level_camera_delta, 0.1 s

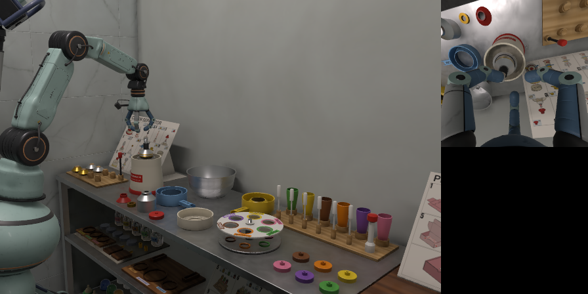R -344 311 1799, 1 100 0, -2 0 100, 39, tips 0 -28 133, 24 13 133, -24 14 132. Base. Camera 567, 0 20 98, 100 -1 0

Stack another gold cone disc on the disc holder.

R461521522500496501501t500500500i500500500m500500500 B500500500
